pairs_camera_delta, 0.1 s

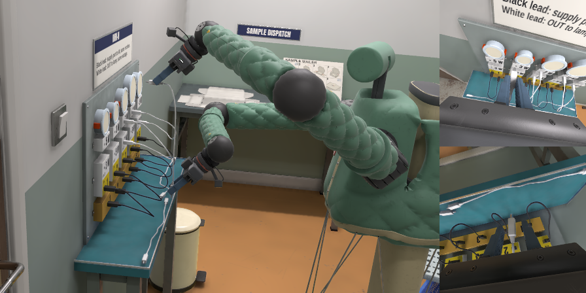R -156 138 1719, -76 62 20, -3 28 -96, 36. L -190 -205 1601, -76 60 25, 6 -32 94, 12. Base. Camera 1591, 8 -94 -33

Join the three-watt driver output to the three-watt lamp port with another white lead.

R: position x=+0 y=+0 z=+0 rotation rx=-0.1 ry=+0.0 rz=+0.1 grip=-36 | L: position x=+0 y=+0 z=+0 grip=-12 | base forward=+0 left=+0 turn_left=+0.0
